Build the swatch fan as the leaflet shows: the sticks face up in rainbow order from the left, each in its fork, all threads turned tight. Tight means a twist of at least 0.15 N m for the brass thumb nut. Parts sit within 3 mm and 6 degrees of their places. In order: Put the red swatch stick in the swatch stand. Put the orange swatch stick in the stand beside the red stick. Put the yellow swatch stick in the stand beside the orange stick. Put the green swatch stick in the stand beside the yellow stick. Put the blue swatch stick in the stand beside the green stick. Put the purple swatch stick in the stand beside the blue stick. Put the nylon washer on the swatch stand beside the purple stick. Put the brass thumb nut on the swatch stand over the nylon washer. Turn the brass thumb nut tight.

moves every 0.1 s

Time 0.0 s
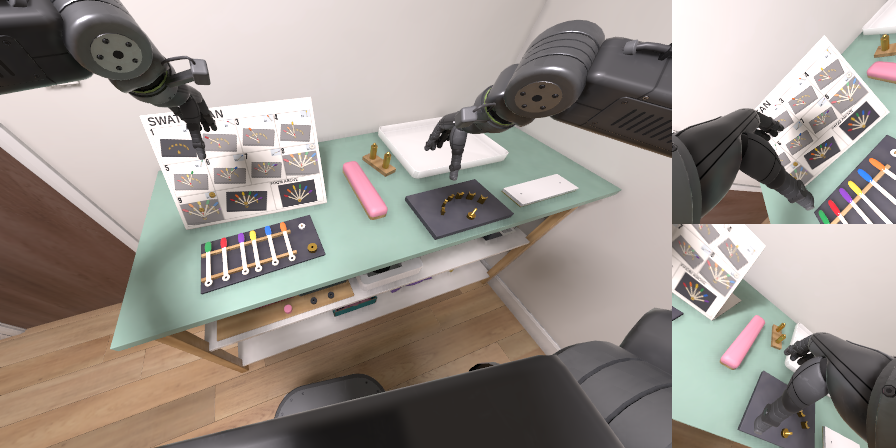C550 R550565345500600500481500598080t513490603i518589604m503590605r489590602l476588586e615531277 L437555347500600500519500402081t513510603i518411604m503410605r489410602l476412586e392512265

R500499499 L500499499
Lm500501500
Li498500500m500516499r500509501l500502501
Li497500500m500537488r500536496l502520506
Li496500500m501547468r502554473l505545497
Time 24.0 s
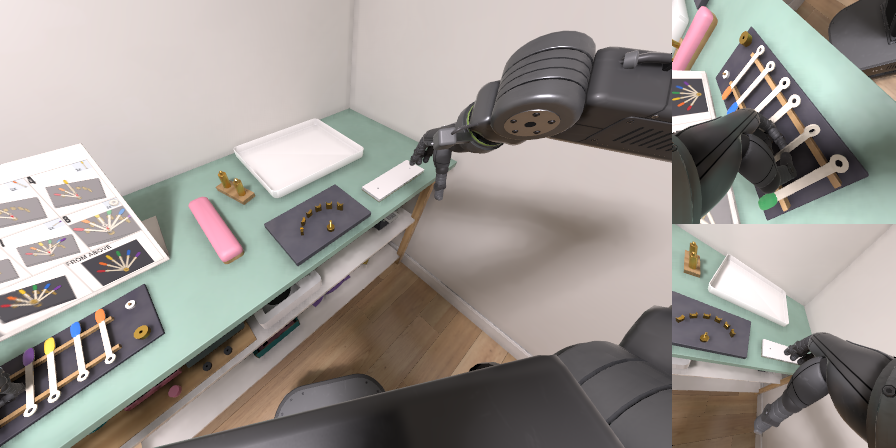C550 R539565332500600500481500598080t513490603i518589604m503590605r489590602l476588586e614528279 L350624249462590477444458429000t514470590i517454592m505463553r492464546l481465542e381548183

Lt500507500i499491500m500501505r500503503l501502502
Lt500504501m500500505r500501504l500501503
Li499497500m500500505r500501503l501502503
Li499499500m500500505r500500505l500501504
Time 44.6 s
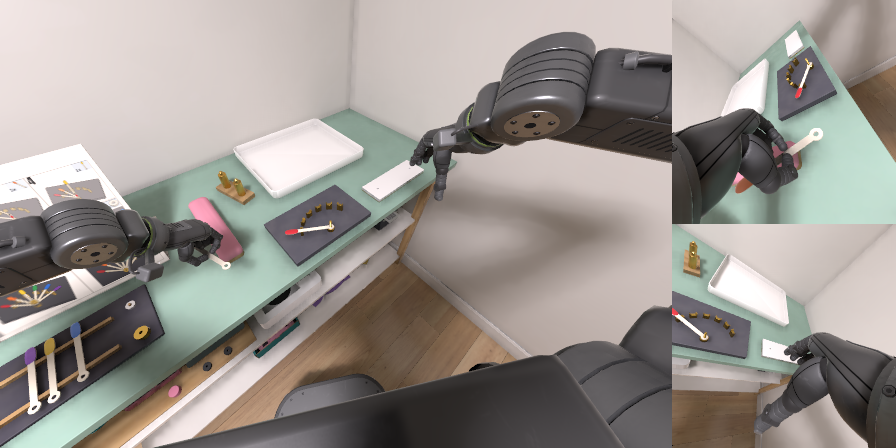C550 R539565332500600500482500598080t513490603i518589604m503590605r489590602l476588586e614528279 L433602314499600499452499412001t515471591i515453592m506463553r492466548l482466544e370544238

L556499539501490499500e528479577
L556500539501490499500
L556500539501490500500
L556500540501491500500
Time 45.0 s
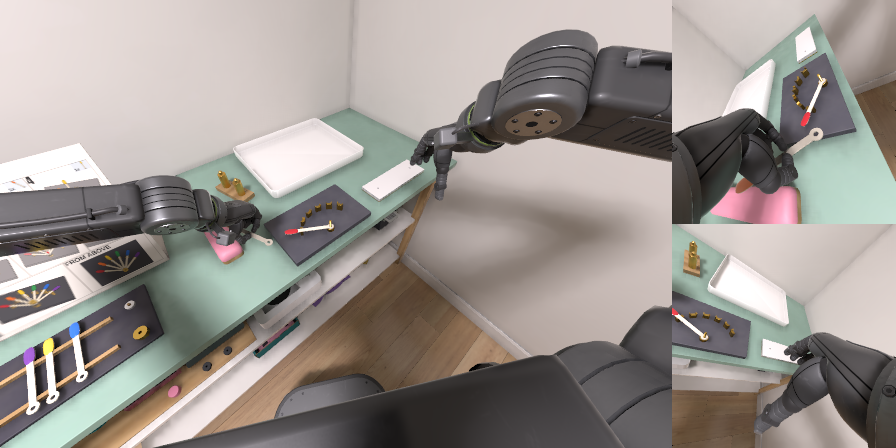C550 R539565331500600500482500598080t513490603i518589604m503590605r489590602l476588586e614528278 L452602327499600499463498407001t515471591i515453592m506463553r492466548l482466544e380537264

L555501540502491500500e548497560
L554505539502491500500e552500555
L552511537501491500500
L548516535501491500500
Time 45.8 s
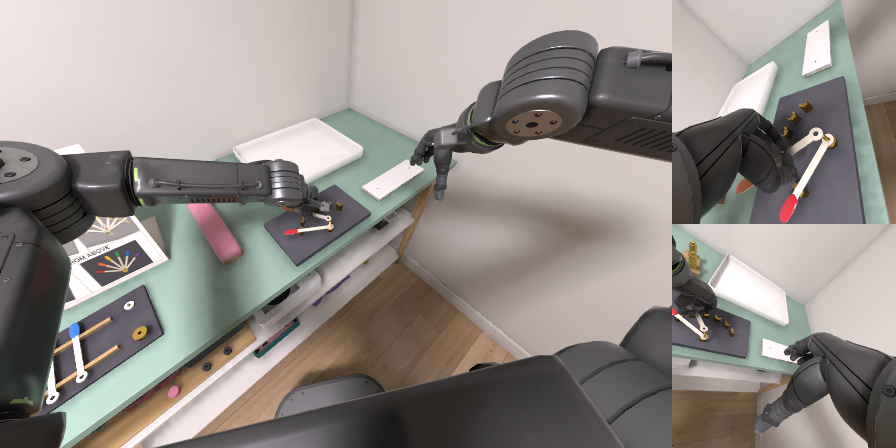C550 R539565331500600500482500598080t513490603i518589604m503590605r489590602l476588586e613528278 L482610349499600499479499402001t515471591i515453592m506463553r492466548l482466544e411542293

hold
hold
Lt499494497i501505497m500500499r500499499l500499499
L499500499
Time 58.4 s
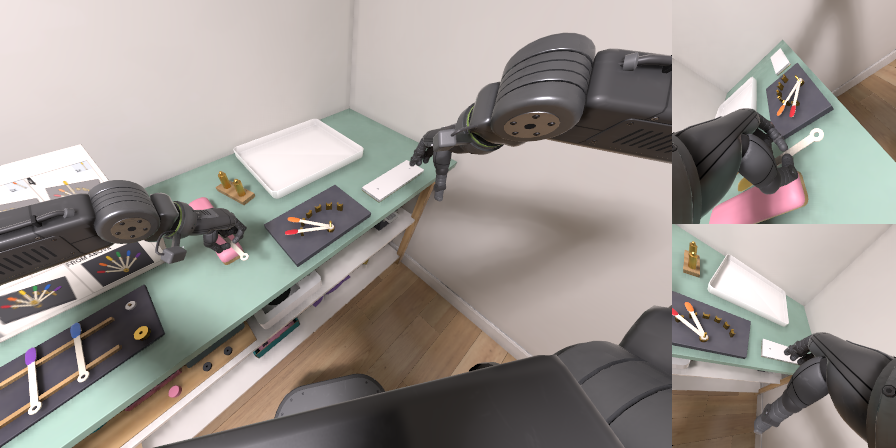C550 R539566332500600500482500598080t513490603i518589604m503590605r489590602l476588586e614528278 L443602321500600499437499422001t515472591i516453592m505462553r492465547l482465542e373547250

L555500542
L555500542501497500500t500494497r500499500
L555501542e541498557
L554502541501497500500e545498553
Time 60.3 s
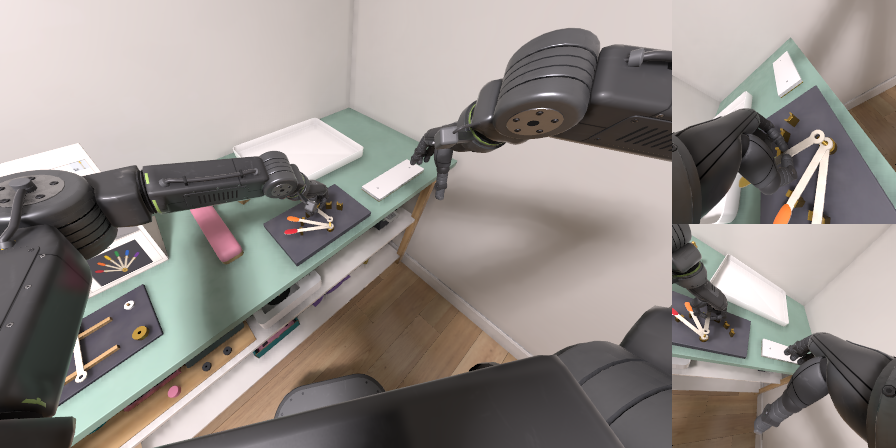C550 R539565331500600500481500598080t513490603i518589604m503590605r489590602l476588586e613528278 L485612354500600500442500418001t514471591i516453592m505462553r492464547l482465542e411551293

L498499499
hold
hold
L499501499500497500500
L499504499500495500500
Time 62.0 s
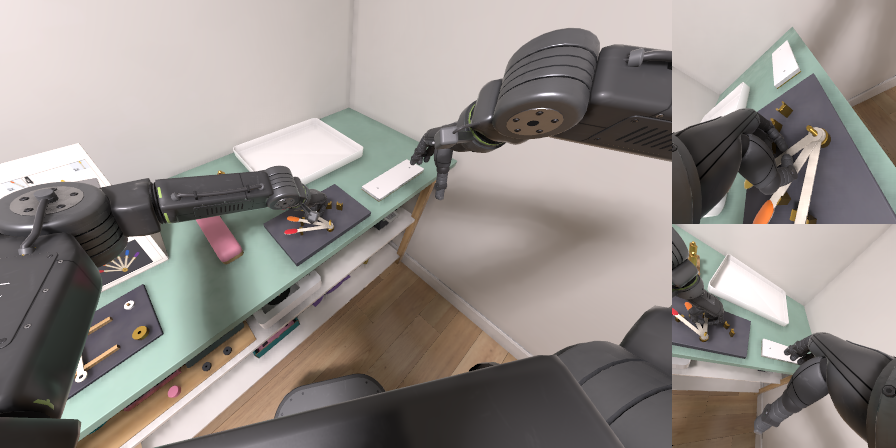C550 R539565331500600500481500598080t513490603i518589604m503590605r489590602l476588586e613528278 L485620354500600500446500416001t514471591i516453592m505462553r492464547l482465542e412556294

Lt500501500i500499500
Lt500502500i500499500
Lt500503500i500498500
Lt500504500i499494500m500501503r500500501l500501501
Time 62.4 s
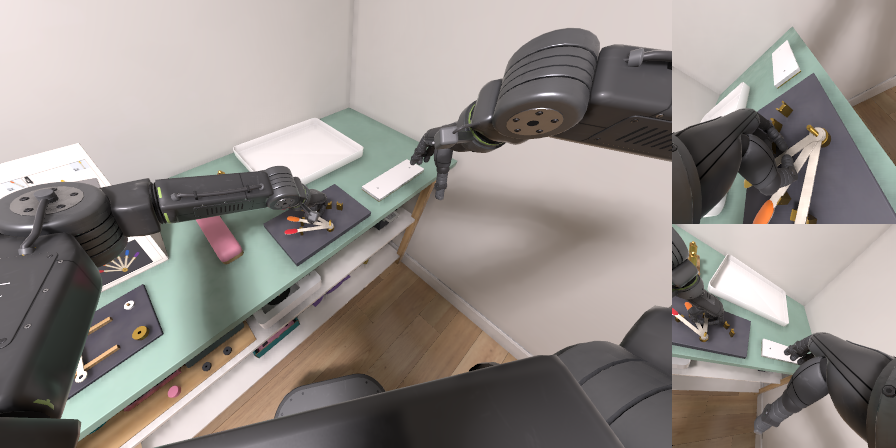C550 R539565331500600500481500598080t513490603i518589604m503590605r489590602l476588586e613528278 L485620354500600500446500416002t514472590i515452592m505462553r492464547l482465542e412556293

Lt500502500m500501506r500500503l500502504
Lm500501507r500501503l500501503
Lt500499500m500500505r500502505l501501505
L500497499m500500504r500501503
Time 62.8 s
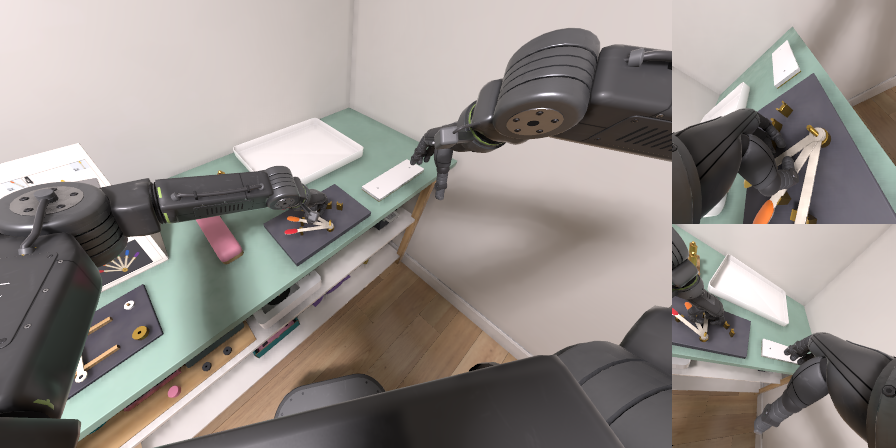C550 R539565331500600500481500598080t513490603i518589604m503590605r489590602l476588586e613528278 L485620354500600500446500416007t514475590i515447592m505464559r492465551l482466546e412556294

L499493498r500500503l500500503
L498482497i500501499r500500502e497488499
L493471494m500500501l500500501e490481496
L481465485r500500501e479477489
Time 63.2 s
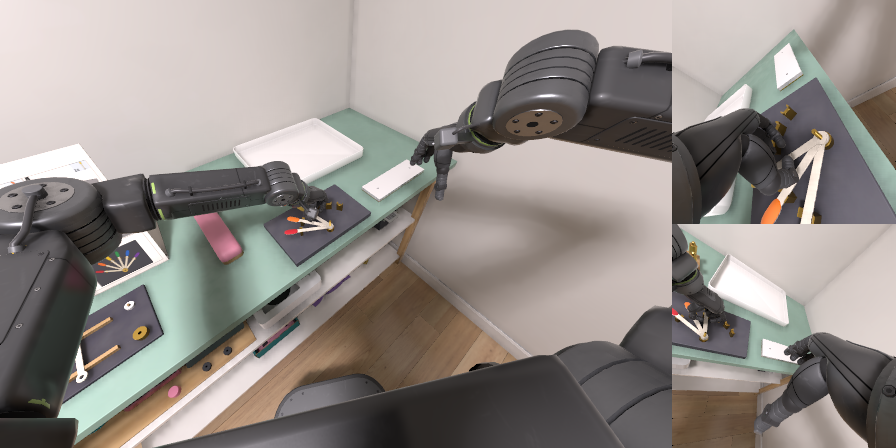C550 R539565331500600500481500598080t513490603i518589604m503590605r489590602l476588586e613528278 L484615353500600500446500416006t514474590i515447592m505464562r492466554l482466549e410553293

L469465475500501500500r500501502l501501501e465478479
L457469466500502500500r500501501e454481469
L451473461500503499500e451485462
L448481458e451489456
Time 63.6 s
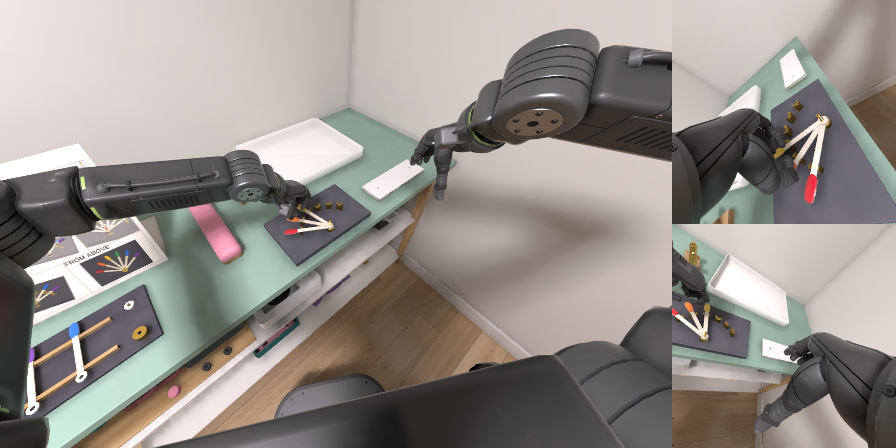C550 R539565331500600500481500598080t513490603i518589604m503590605r489590602l476588586e613528278 L472604344500600501445501416006t514474590i515447591m505464562r492466555l482467550e397546284

L446489456499503500500
L446496455
L445499455499503500500
L445500456499503500500
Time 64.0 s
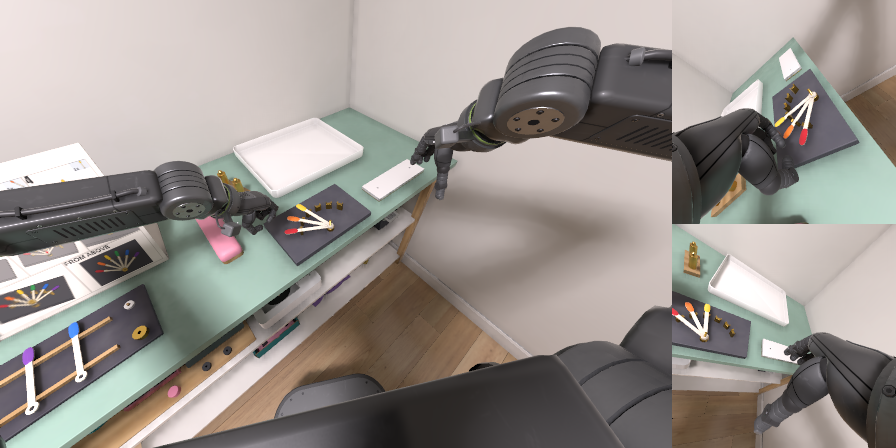C550 R539564331500600500481500598080t513490603i518589604m503590605r489590602l476588586e614528278 L454601330500600501443501418006t514474590i515447591m505464562r492466555l482467550e381545266

L445500456499503500500
L445500455499503501500
L445500455499503500500
L445500455499503500500
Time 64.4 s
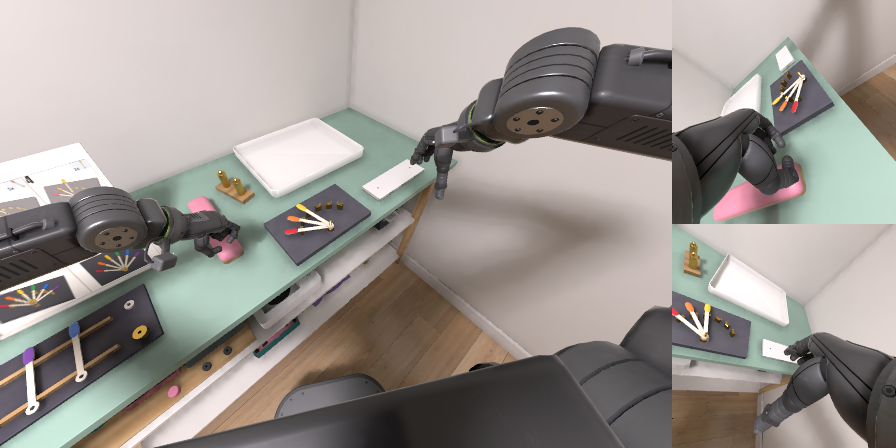C550 R539564332500600500481500598080t513490603i518589604m503590605r489590602l476588586e614528278 L436601315500600501440501420006t514474590i515447591m505464562r492466555l482467550e370548242

L445500456499503500500
L445500456
L445500456499503501500
L446500455
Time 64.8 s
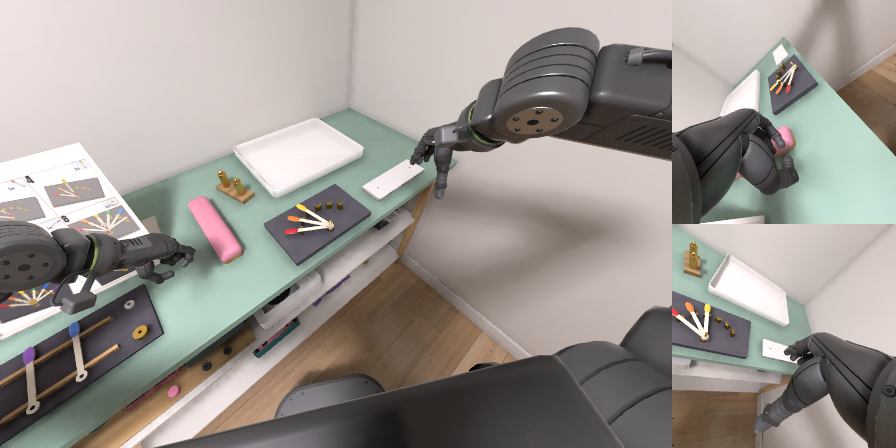C550 R539564332500600500481500598080t513490603i518589604m503590605r489590602l476588586e614528279 L417601301501600501438501422006t514474590i515447591m505464562r492466555l482467550e369552216

L446500455499503500500
L445500456499503500500e517512444
L445500456499503500500e519514450
L445500456499503500500e519513458
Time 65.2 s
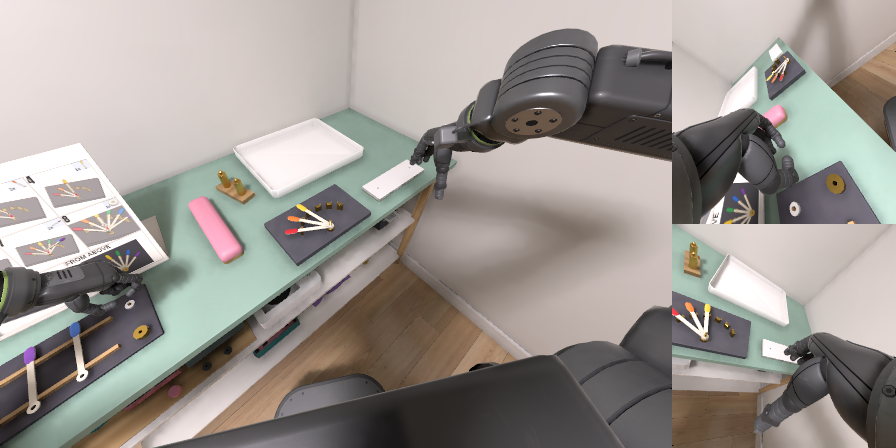C550 R539565332500600500481500598080t513490603i518589604m503590605r489590602l476588586e614528279 L398601286500600501435501424006t514474590i515447591m505464562r492466555l482467550e374556196

L446501455e519512464
L445501455499503500500e517504469
L445500455499503501500e514493475
L445500455499503501500e510482482
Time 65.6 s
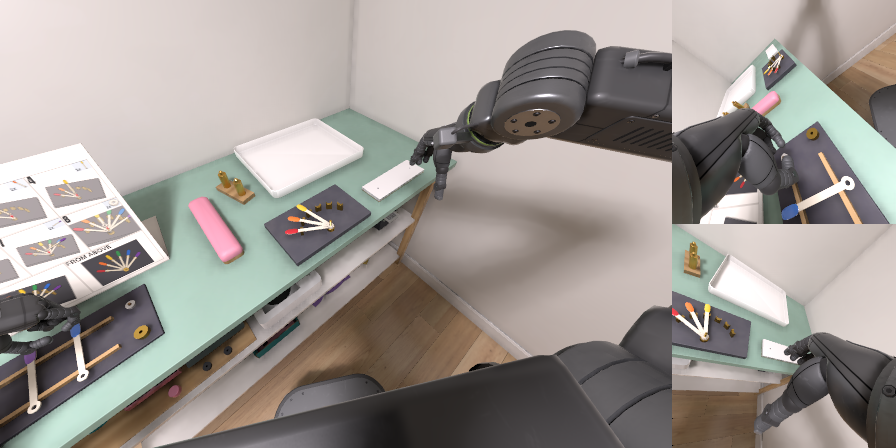C550 R539565332500600500481500598080t513490603i518589604m503590605r489590602l476588586e614528279 L382602273501600501433501425006t514474590i515447591m505464562r492466555l482467550e380558184

L445500456499503501500e507475486
Re500500500 L446505456e504471492
L447512457499502501500e500471500
L450522460499502501500e497480505
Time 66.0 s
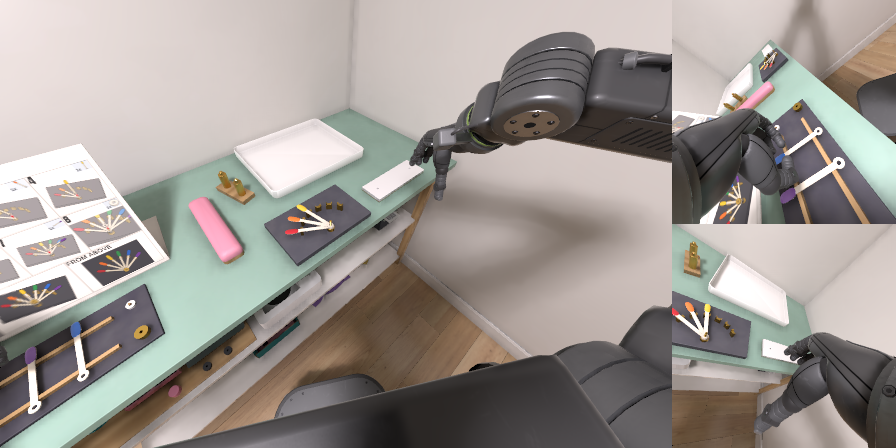C550 R539565332500600500481500598080t513490603i518589604m503590605r489590602l476588586e614528279 L364603259501600501431501428006t514474590i515447591m505464562r492466555l482467550e382550181

L454530463499502501500e494492509
L460535468499502501500e492502512
L467534473e492506512
L477532480e493506511
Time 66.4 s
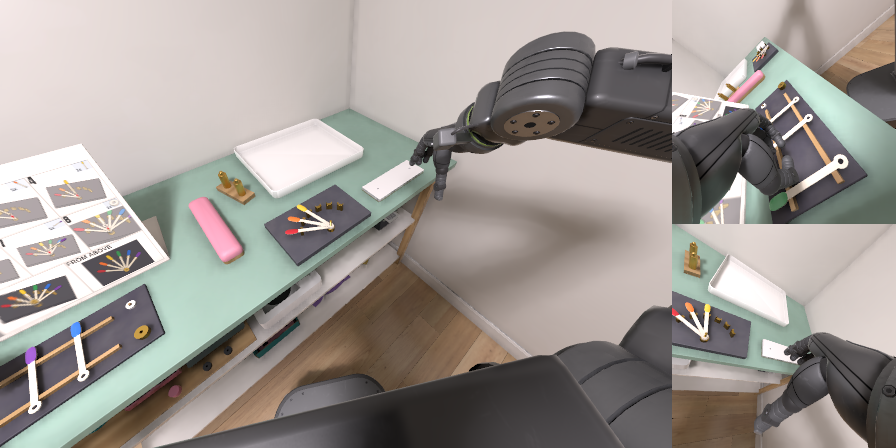C550 R539565332500600500481500598080t513490603i518589604m503590605r489590602l476588586e614528279 L348614246501600500429501429006t514474590i515447591m505464562r492466555l482467550e380549184

L488527488500501501500
L495518494
L499509498
hold
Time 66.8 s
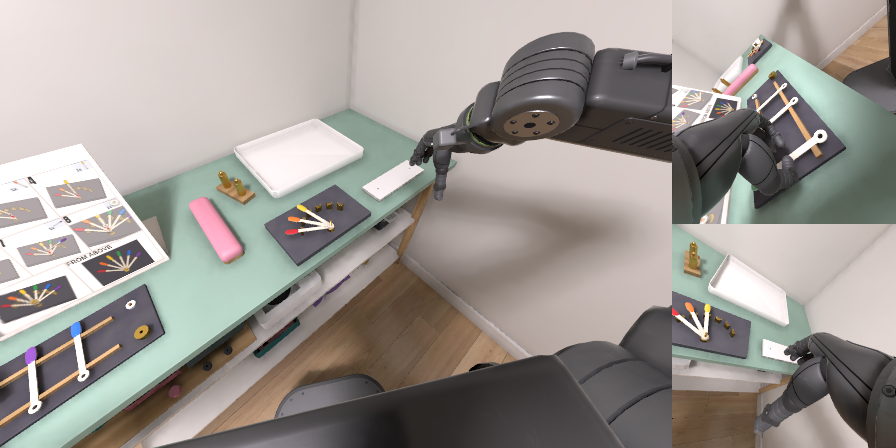C550 R539565332500600500481500598080t513490603i518589604m503590605r489590602l476588586e614528279 L344622243501600500429501430006t514474590i515447591m505464562r492466555l482467550e379551187

hold
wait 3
L502499499
hold
L502499500
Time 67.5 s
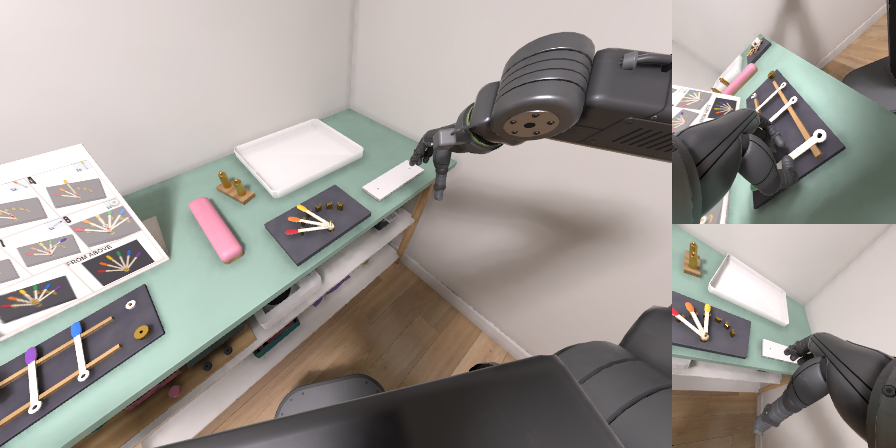C550 R539565332500600500481500598080t513490603i518589604m503590605r489590602l476588586e614528279 L345622243501600500429501430006t514474590i515447591m505464562r492466555l482467550e379551187

hold
hold
L501503499500500501500
L502506499
L502508499
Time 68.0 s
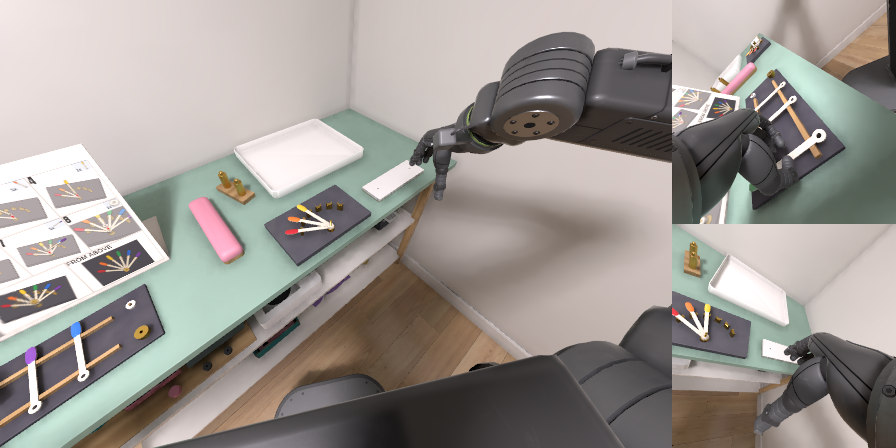C550 R539565332500600500481500598080t513490603i518589604m503590605r489590602l476588586e614528279 L345623243500600500429500430006t514474590i515447591m505464562r492466555l482467550e379551187

L501507500
L501505500
hold
L501500499
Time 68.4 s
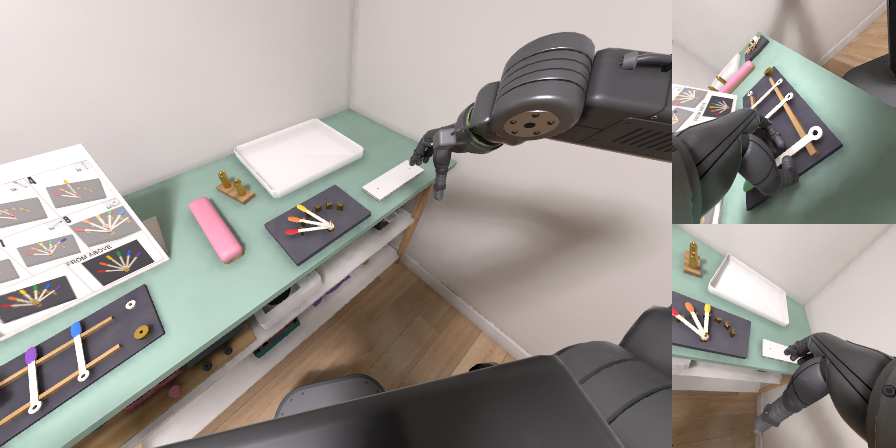C550 R539565332500600500481500598080t513490603i518589604m503590605r489590602l476588586e614528279 L345625243500600500429500430006t514474590i515447591m505464562r492466555l482467550e378551187

hold
hold
Lt500496500i500505500
hold
hold
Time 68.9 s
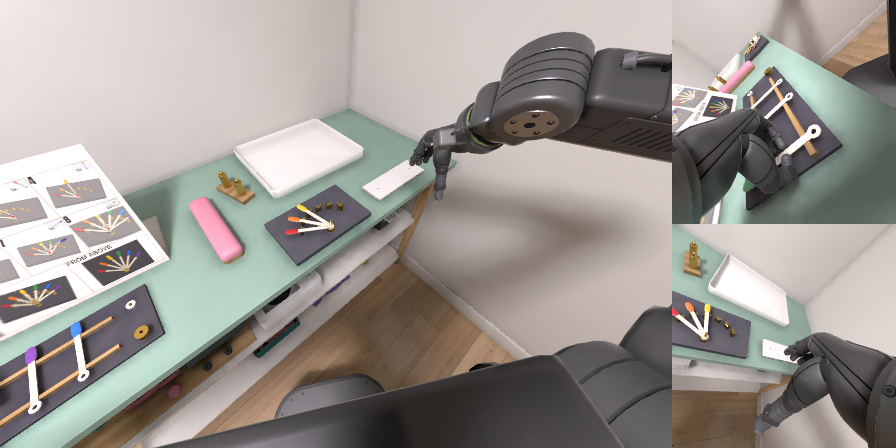C550 R539565332500600500481500598080t513490603i518589604m503590605r489590602l476588586e614528279 L345625243500600500429500430001t514471590i515451592m505464562r492466555l482467550e378551187

Lt500497500i501505500
Lt500502500i500501500
Lt500500499i500502499
Lt501497497i501503497m500500498r500500498l500500498
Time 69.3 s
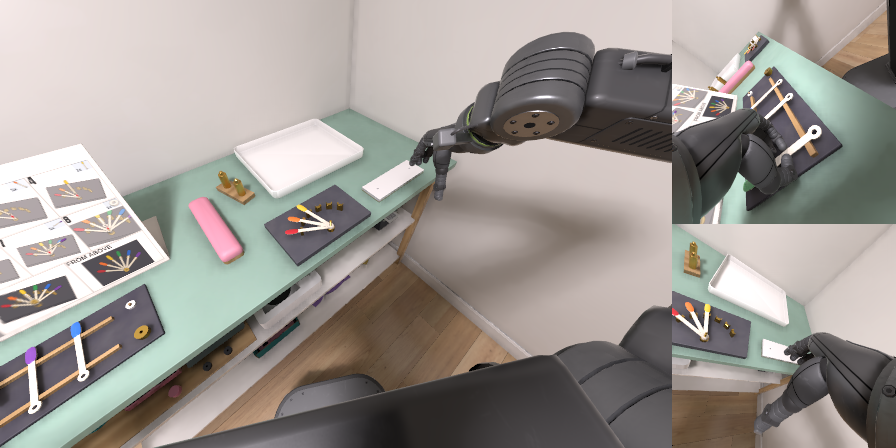C550 R539565332500600500481500598080t513490603i518589604m503590605r489590602l476588586e614528279 L345625243500600500429500430001t514471590i515452591m505464562r492466555l482467550e378551187

Lt501497498m500500497
Lt501495498i501505498r500500497
Lm500500497l501500498
Lm500500497r500500498
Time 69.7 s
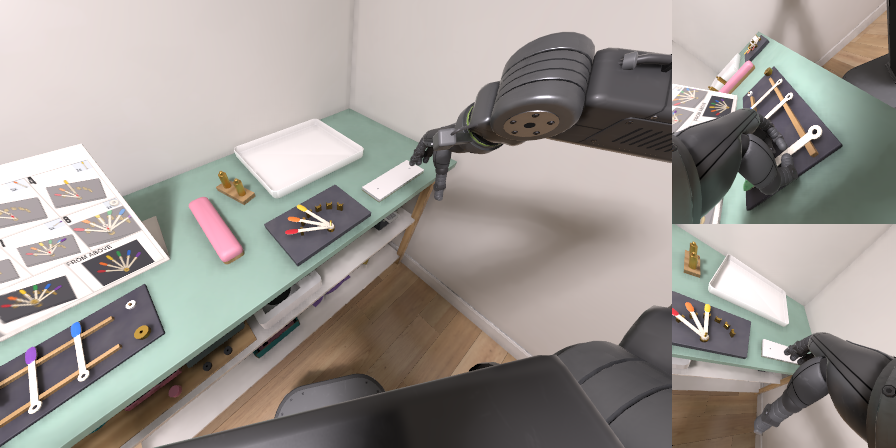C550 R539565332500600500481500598080t513490603i518589604m503590605r489590602l476588586e614528279 L345625243500600500429500430000t515471590i516453591m505464558r492467552l483467547e378551187

Lt500495498r500500498l501500498
Lm500500497r500500498l500500498
hold
L501498499m500500497r500500498l500500498
L501492500
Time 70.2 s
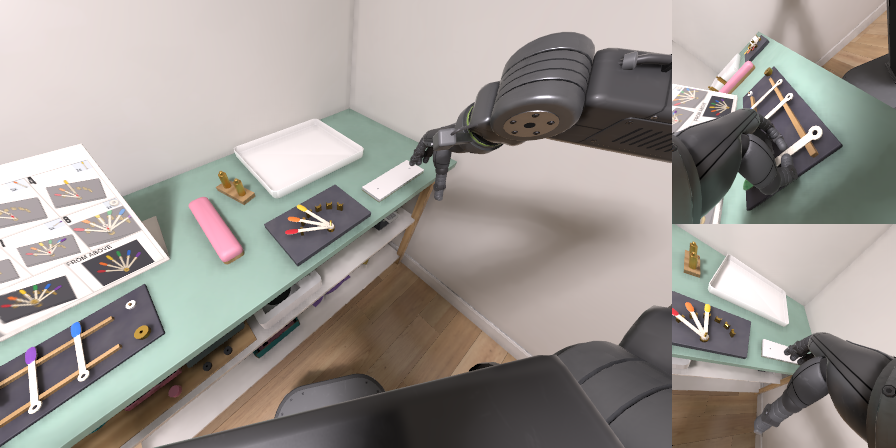C550 R539565332500600500481500598080t513490603i518589604m503590605r489590602l476588586e614528279 L345625243500600500429500430000t515471590i516453592m505464554r492467550l483467545e378551187

L502484500
L507474505m500499499r499499499l500499499
L515466510
L526461519500501500500
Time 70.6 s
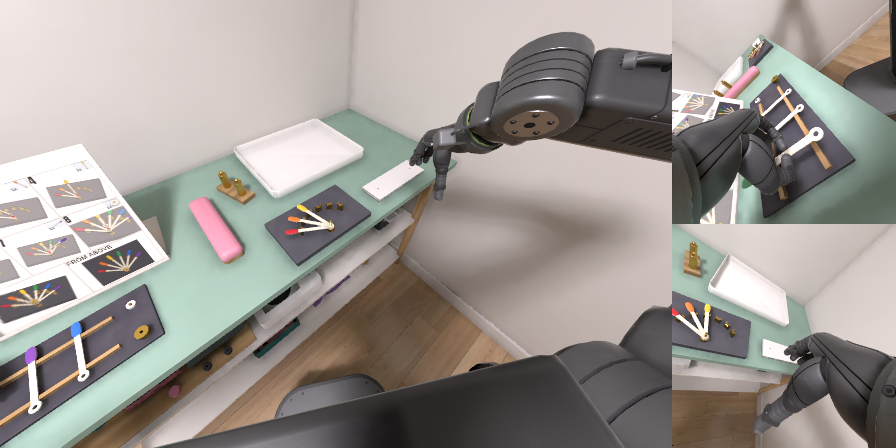C550 R539565332500600500481500598080t513490603i518589604m503590605r489590602l476588586e614528279 L347618245500600500429500430001t514471590i516453592m505463553r492466548l482467544e380549185

L535459525e506484492
L541461532500502500500m500499500r500499499l500499499e504483496
L545466535500502499500e501484501
L549477538500503499500e498490505
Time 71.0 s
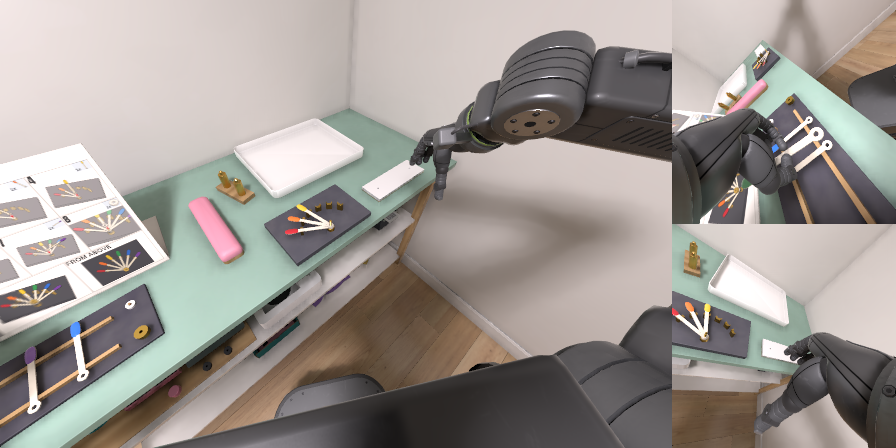C550 R539565332500600500482500598080t513490603i518589604m503590605r489590602l476588586e614528279 L361603256499600499427499431001t514471590i516453592m505462553r492465547l482466543e382544183

L553488540500503499500e494496510
L555496541501503499500
L555499542501503499500
L555499542
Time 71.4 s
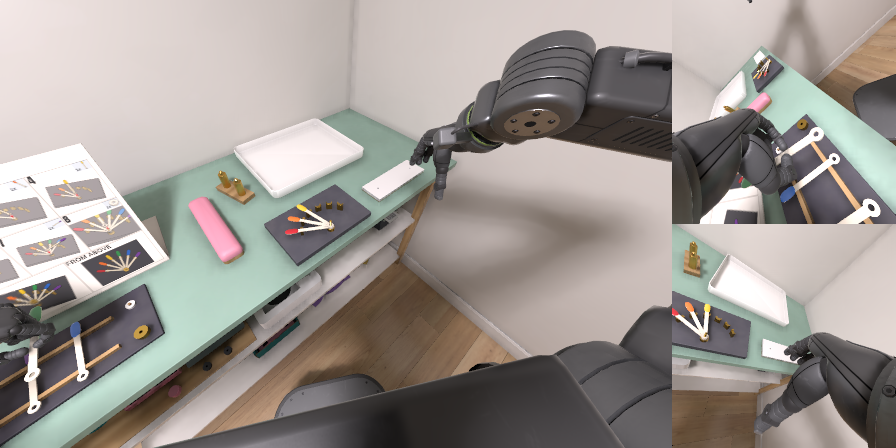C550 R539565332500600500482500598080t513490603i518589604m503590605r489590602l476588586e614528279 L379602270499600499425499434001t514471590i516453592m505462553r492465547l482465543e379543187

L555500542501502499500
L555500542501502499500
L555500542501503499500
L555499542501503499500
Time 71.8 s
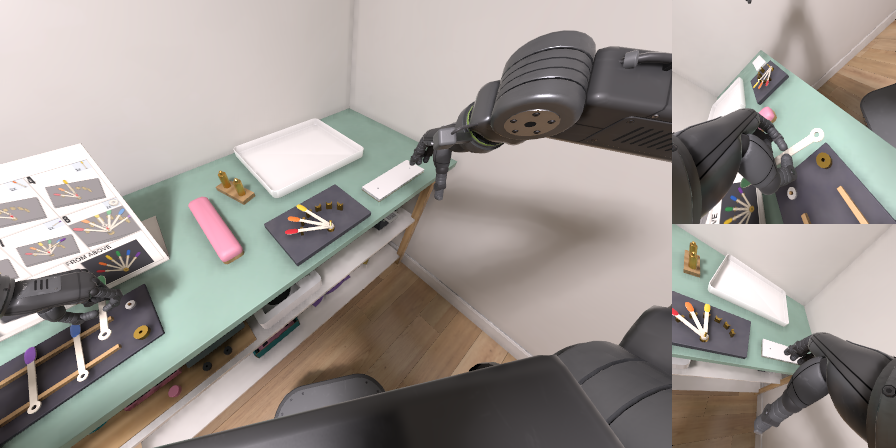C550 R539565332500600500482500598080t513490603i518589604m503590605r489590602l476588586e614528279 L395602283499600499423499436001t514471590i516453592m505462553r492465547l482465543e374545198

L555499542501503500500
L555499542501503500500
L556500542
L556500542501502499500
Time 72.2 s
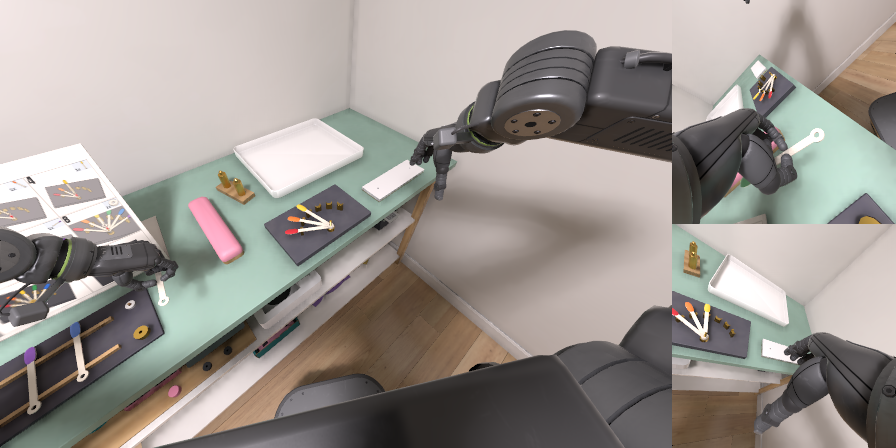C550 R539565332500600500482500598080t513490603i518589604m503590605r489590602l476588586e614528279 L413602297499600499421498438001t514471590i516453592m505462553r492465547l482465543e369551216

L556500542501502499500
L555499543501503499500e506518570
L555499542501503500500
L555499542501503500500
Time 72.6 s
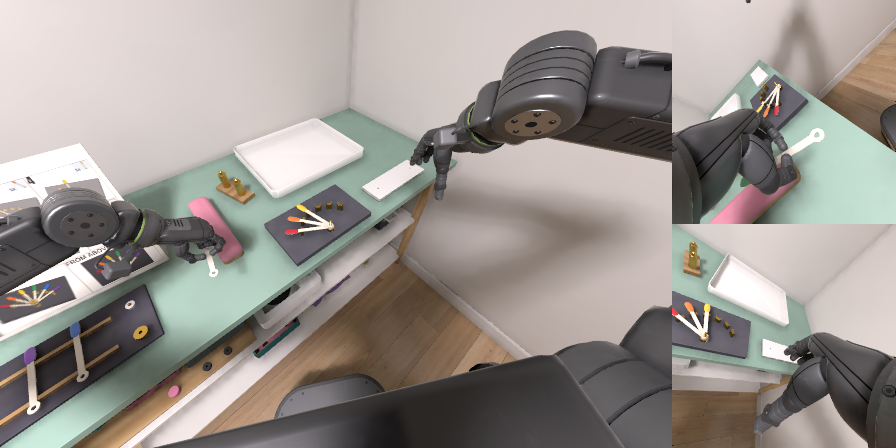C550 R539565332500600500482500598080t513490603i518589604m503590605r489590602l476588586e614528278 L434602313500600499419499441001t514471590i516453592m505462553r492465547l482465543e370558239

L555500542
L555500542501502500500
L555500542501503500500
L555499542
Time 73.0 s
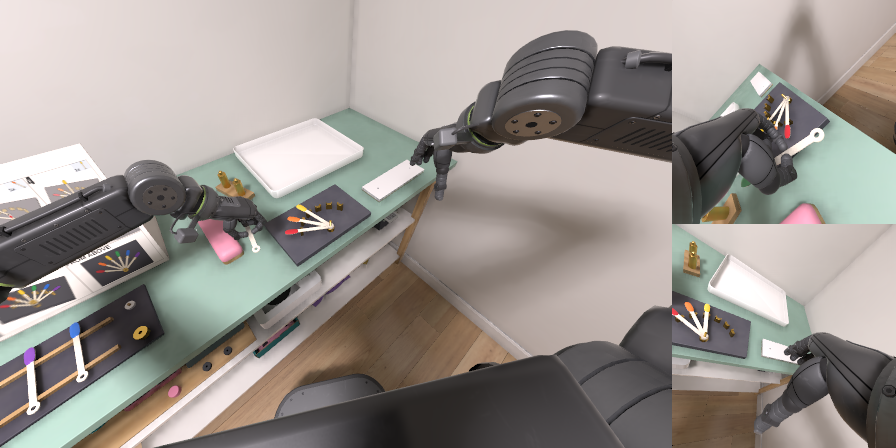C550 R539565331500600500482500598080t513490603i518589604m503590605r489590602l476588586e614528278 L452602328500600499417499444001t514471590i516453592m505462553r492465547l482465543e378562261

L555500542501503500500e541504557
L555501542e545503553
L555503541501503500500e548502549
L553508540e551505544
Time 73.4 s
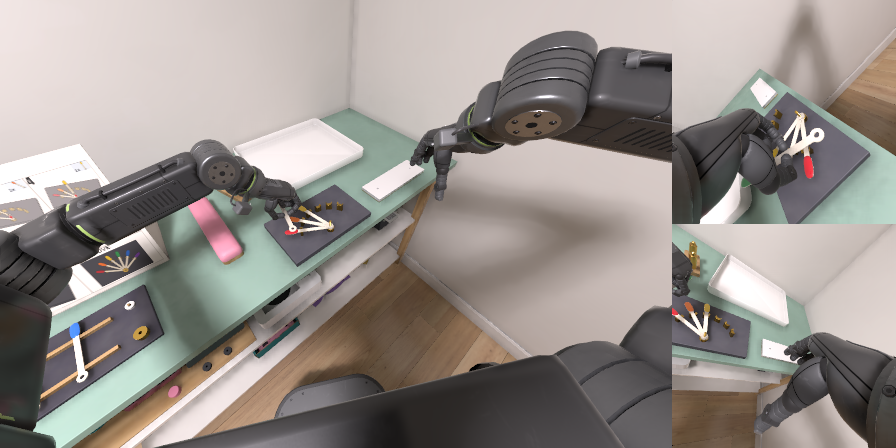C550 R539565331500600500482500598080t513490603i518589604m503590605r489590602l476588586e613528278 L470602342500600498416499446001t514471590i516453592m505462553r492465547l482465543e393564280

L551514539502502500500e552508538
L545518535502502500500e549508531
L539519530
L529519522
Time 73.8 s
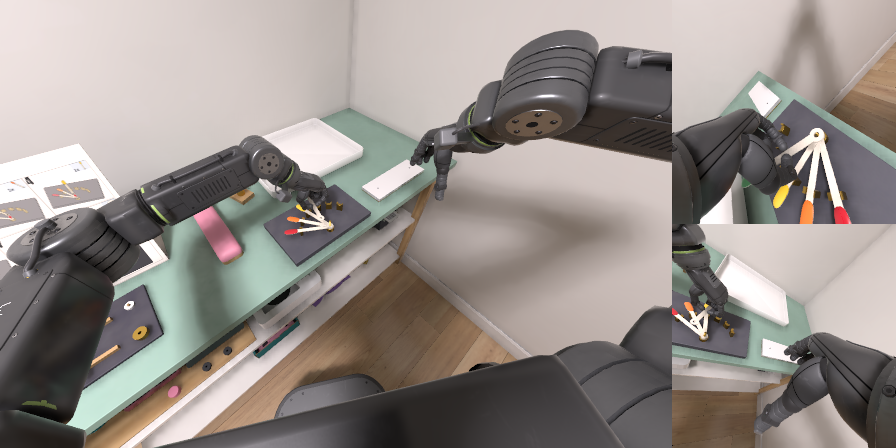C550 R539565331500600500482500598080t513490603i518589604m503590605r489590602l476588586e613528278 L484607353500600499415499448001t514471590i516453592m505462553r492465547l482465543e409566291

L521518515501501500500
L511513508
hold
hold
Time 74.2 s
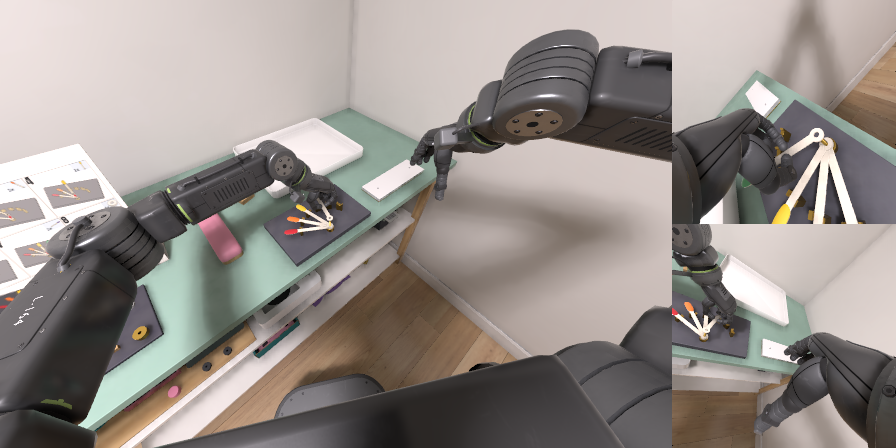C550 R539565331500600500481500598080t513490603i518589604m503590605r489590602l476588586e613528278 L489612357499600499414499449001t514471590i516453592m505462553r492465547l482465543e416568294

hold
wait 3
L498499498
hold
hold
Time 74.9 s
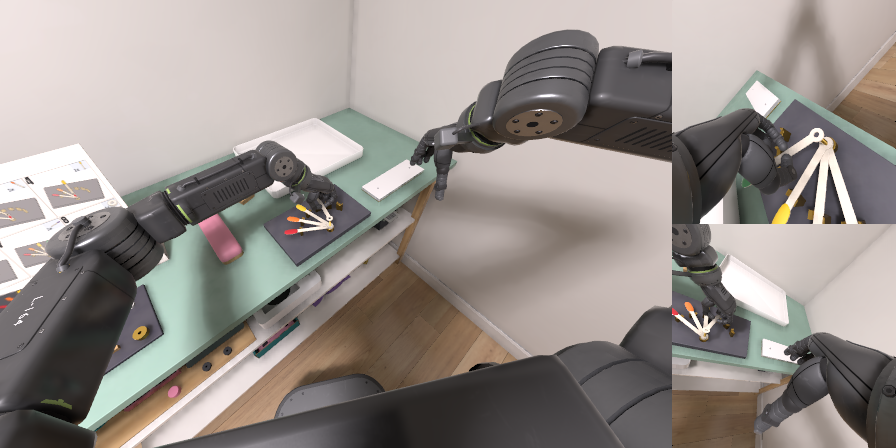C550 R539565331500600500481500598080t513490603i518589604m503590605r489590602l476588586e613528278 L489612357499600500414499449001t514471590i516453592m505462553r492465547l482465543e416568294

L499500499t502495498r500499499l500499500
hold
hold
hold
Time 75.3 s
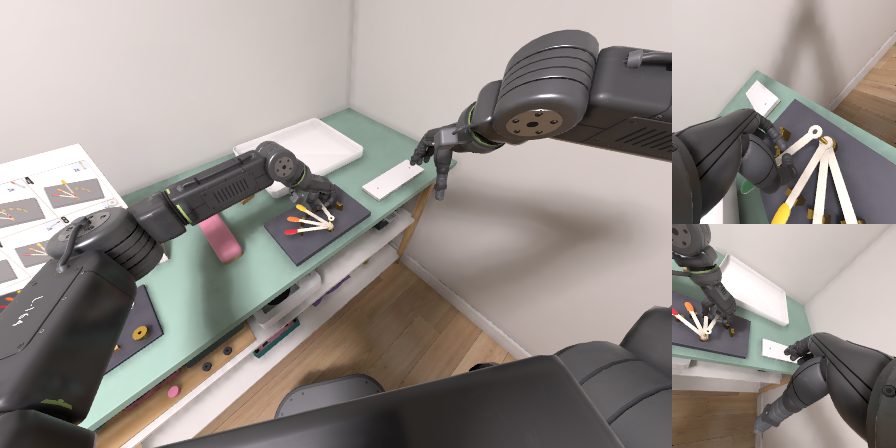C550 R539565331500600500481500598080t513490603i518589604m503590605r489590602l476588586e613528278 L489612357499600499414499449001t515471590i516453592m505462553r492464547l482465543e416568294

L499502499
L498505499501501500500
L498509499
L498510499
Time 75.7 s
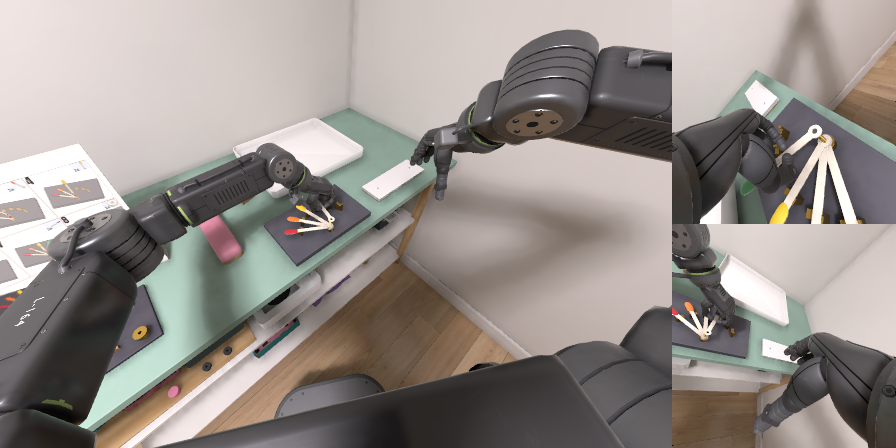C550 R539565331500600500481500598080t513490603i518589604m503590605r489590602l476588586e613528278 L489614357499600500414500449001t516471590i516453592m505462553r492464547l482465543e416569293

L499510499
L499510499
L500510499
L499510498
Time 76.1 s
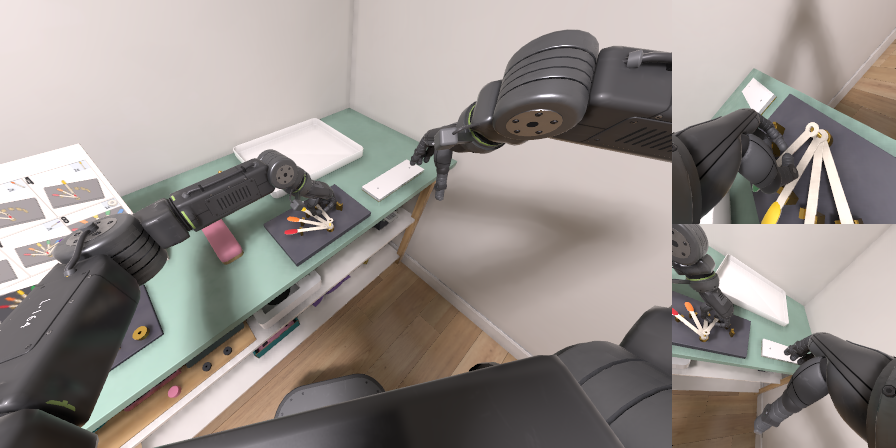C550 R539565331500600500481500598080t513490603i518589604m503590605r489590602l476588586e613528278 L489617357499600500414500450001t516471590i516453592m505462553r492464547l482465543e416571293

hold
L499503499
hold
hold
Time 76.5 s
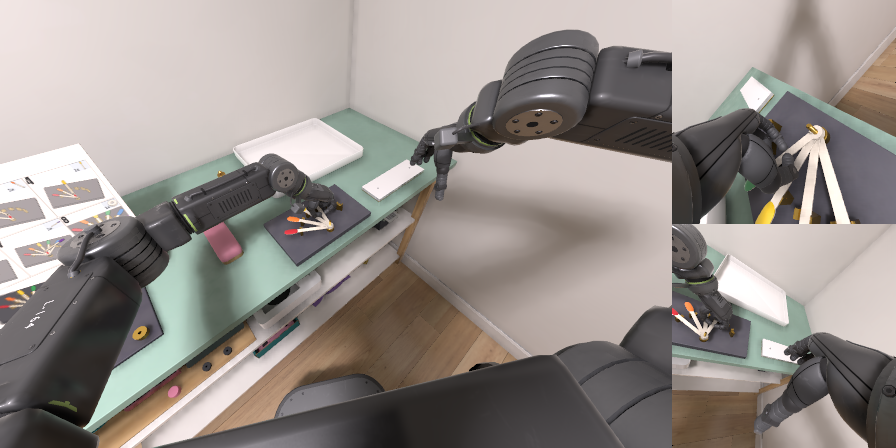C550 R539565331500600500481500598080t513490603i518589604m503590605r489590602l476588586e613528278 L488619357499600500414500449001t516471590i516453592m505462553r492464547l482465543e417572293

hold
Lt500495498
Lt500498499i500502499
Lt500501500i500499500
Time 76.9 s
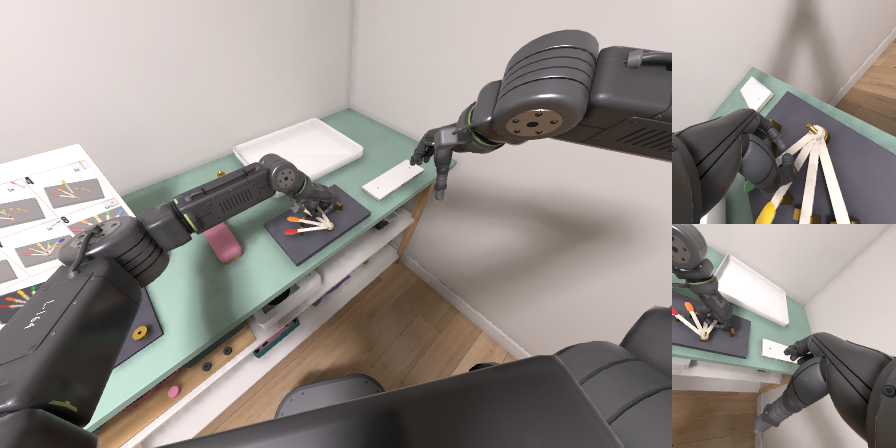C550 R539565331500600500481500598080t513490603i518589604m503590605r489590602l476588586e613528278 L488619357499600500414500449001t516471591i516453592m505462553r492464547l482465543e417572293

hold
Lt500502500i500498500
Lt500504500i500495500m500501503r500500501l500501502
Lt499502500i499495500m500501506r500501503l500501503
Lm500502506r500502506l501502505
